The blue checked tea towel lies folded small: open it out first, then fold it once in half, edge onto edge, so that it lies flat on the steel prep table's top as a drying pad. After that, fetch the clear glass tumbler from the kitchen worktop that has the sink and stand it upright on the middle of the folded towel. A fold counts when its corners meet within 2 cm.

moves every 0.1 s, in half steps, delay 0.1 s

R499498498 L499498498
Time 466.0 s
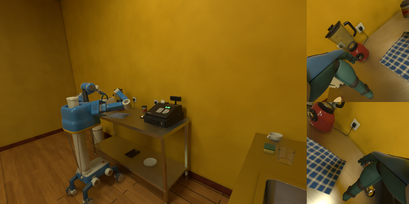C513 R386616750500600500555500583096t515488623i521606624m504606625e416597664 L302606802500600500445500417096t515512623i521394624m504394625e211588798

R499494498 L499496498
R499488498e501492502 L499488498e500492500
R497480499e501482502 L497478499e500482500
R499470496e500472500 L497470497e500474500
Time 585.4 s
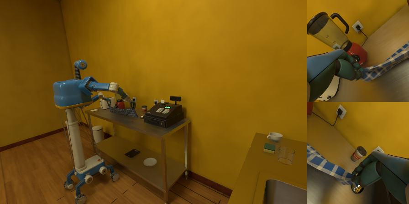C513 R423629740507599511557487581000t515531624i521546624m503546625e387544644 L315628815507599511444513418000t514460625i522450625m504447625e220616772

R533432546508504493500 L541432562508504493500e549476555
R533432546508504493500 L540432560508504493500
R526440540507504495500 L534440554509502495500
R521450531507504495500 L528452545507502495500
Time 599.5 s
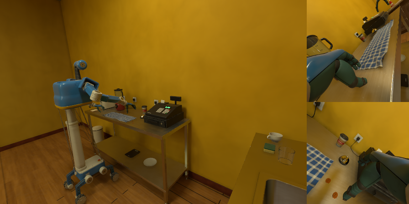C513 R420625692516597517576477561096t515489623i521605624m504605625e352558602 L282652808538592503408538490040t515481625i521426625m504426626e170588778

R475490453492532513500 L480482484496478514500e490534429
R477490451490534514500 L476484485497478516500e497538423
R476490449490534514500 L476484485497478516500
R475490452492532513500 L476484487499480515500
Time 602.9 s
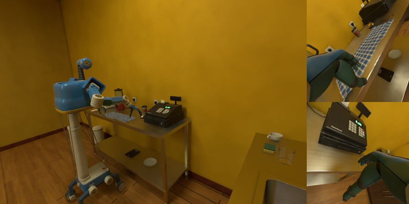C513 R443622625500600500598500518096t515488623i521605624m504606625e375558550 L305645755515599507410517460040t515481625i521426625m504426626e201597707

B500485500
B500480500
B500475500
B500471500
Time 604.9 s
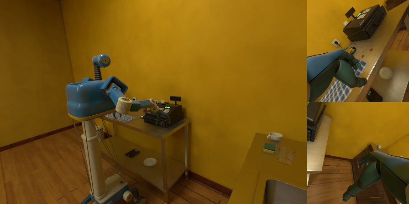C513 R517622559500600500598500518096t515488623i521605624m504606625e447558487 L380646690516599507410517460040t515481625i521426625m504426626e273597644

B500426500
B500425500
B500426500
B500424499
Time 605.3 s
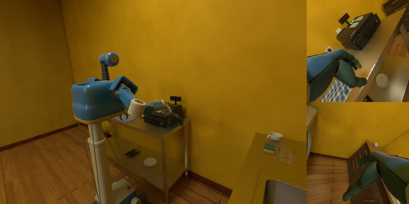C513 R542622537500600500598500518096t515488623i521605624m504606625e471558465 L404646668516599507410517460040t515481625i521426625m504426626e298597623

B500425499
B500426500
B500425500
B500427500
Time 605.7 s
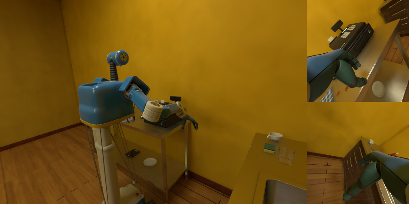C513 R567622515500600500598500518096t515488623i521605624m504606625e496558443 L429646646516599507410517460040t515481625i521426625m504426626e323597601

B500429500
B500429500
B500431500
B500433500
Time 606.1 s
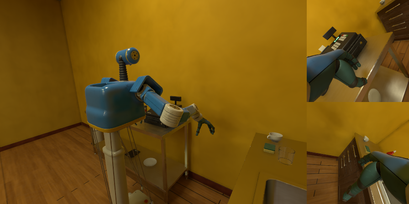C513 R590622494500600500598500518096t515488623i521605624m504606625e519558422 L453645626516599507410517461040t515481625i521426625m504426626e346597580

B500435499
B500438499
B500441500
B500444500
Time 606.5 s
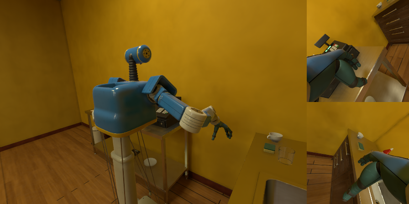C513 R609622478499600500598501518096t515488623i521605624m504606625e540558403 L472645609515599507410517461040t515481625i521426625m504426626e368597561

B500447500
B500450500
B500453500
B500457500
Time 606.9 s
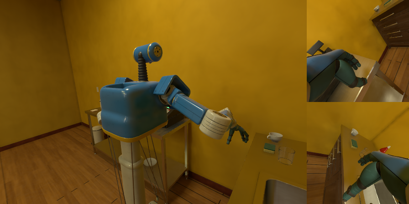C513 R629622460499600500598500518096t515488623i521605624m504606625e558558388 L491645592515599507410517461040t515481625i521426625m504426626e385597545

B500461500
B500464500
B500468500
B500472500
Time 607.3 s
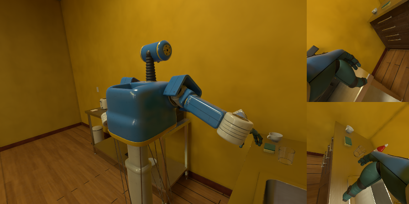C513 R641622449499600500598501518096t515488623i521605624m504606625e571558376 L504645580515599507410517461040t515481625i521426625m504426626e398597534

B500477499
B500481499
B500486500
B500490500
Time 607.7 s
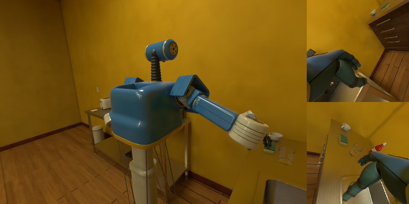C513 R649622442499600500598501518096t515488623i521605624m504606625e579558369 L511645574515599507410517461040t515481625i521426625m504426626e406597527

B500494500
B501496500
B508490500
B519479500
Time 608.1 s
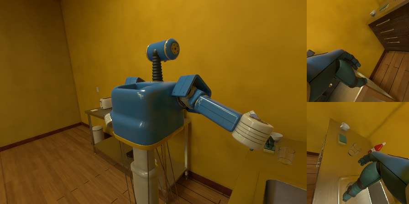C513 R650622441500600500598500518096t515488623i521605624m504606625e582558367 L513645573516599507410517461040t515481625i521426625m504426626e409597525

B529468500
B534462501
B535460501
B533463500
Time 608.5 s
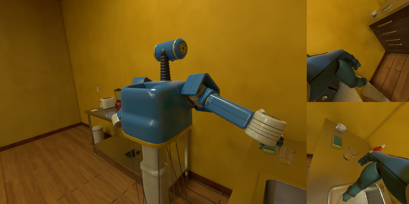C513 R664621442501600500598499518096t515488623i521605624m504606625e598558367 L527646574516598507410518461040t515481625i521426625m504426626e425598525

B525472500
B515483500
hold
hold
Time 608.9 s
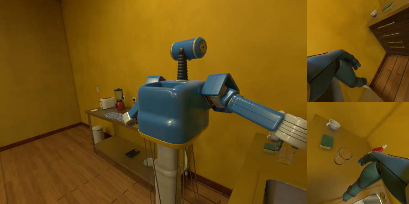C513 R687624440498600500598502518096t515488623i521605624m504606625e615558367 L550645571514599507409516461040t515481625i521426625m504426626e443597525

hold
hold
hold
hold
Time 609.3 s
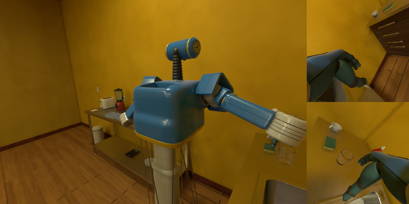C513 R681621442500600500598500518096t515488623i521605624m504606625e615558367 L544646574516598507410517461040t515481625i521426625m504426626e441597525

hold
hold
hold
hold
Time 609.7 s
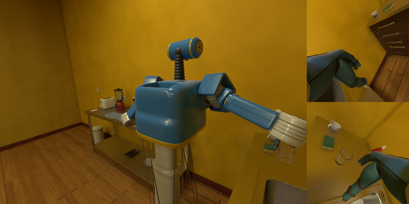C513 R684622441499600500598501518096t515488623i521605624m504606625e615558367 L547645572515599507410517461040t515481625i521426625m504426626e442597525

R505498513
R517502524
R535510539
R551516550
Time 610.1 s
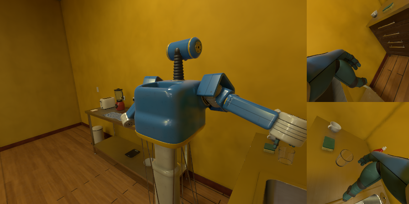C513 R686623444500600500598500518096t515488623i521605624m504606625e618559368 L546645573516599507410517461040t515481625i521426625m504426626e442597525

R560518557
R561518559
R556520552
R548526541
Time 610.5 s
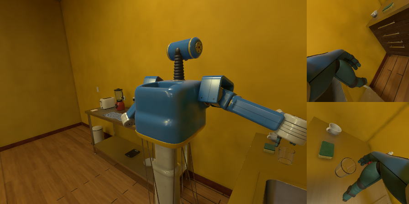C513 R699627456499600500598501518096t515488623i521605624m504606625e631564379 L546646573515599507410517461040t515481625i521426625m504426626e442597525

R538530525501502497500
R528530514
R518524504499500498500
R511514501
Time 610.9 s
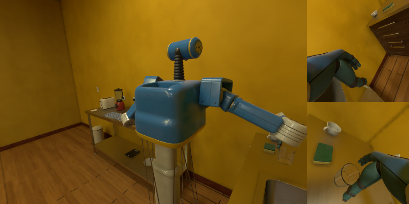C513 R708635462500600500599500517096t515488623i521605624m504606625e637572388 L546646573516599507410517461040t515481625i521426625m504426626e442597525

R506504500
R500498500
hold
hold
hold
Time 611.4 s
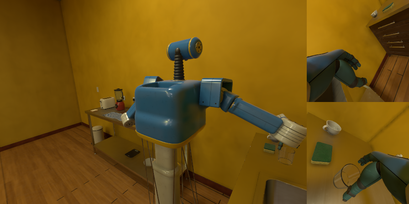C513 R709636462500600500599500517096t515488623i521605624m504606625e637573389 L546646573516599507410517461040t515481625i521426625m504426626e442597525

hold
R497496499
R497496497
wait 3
R501500502
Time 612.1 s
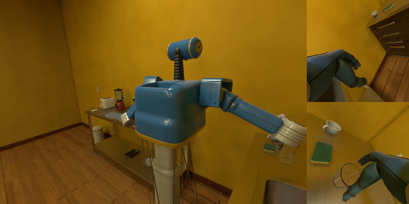C513 R709636461500600500599500517096t515488623i521605624m504606625e637573389 L546646573516599507410517461040t515481625i521426625m504426626e442597525

R501504502
R501514504
R503522503
R503528503502500499500
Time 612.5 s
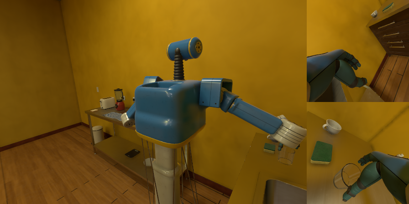C513 R710639462500600500599500517096t515488623i521605624m504606625e637574390 L546646573516599507410517461040t515481625i521426625m504426626e442597525

R501532502e499514509
R498532501
R497526499
R497516499
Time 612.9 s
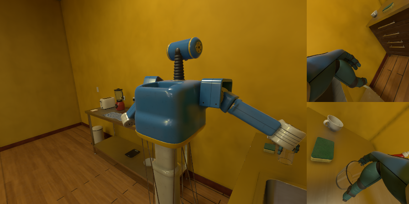C513 R711645462500600500599500517096t515488623i521605624m504606625e637578392 L546646573516599507410517461040t515481625i521426625m504426626e442597525

R498508501
R498502501
hold
R497498499
Rt501500500
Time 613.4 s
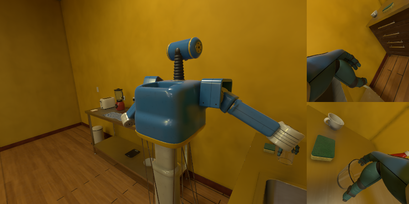C513 R711648462500600500599500517096t515488623i521605624m504606625e637580393 L546646573516599507410517461040t515481625i521426625m504426626e442597525

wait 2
Rt500507502i500490502m500495500
hold
Rt499502501i500492501m500495500
Ri500501500m500495500
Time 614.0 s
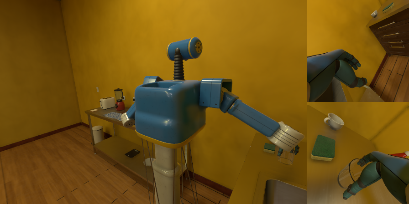C513 R710648462500600500599500517093t515491624i521597626m504602625e636580393 L546646573516599507410517461040t515481625i521426625m504426626e442597525

Rm500495500
Rm500495500
Rm500495500
Rm500495500
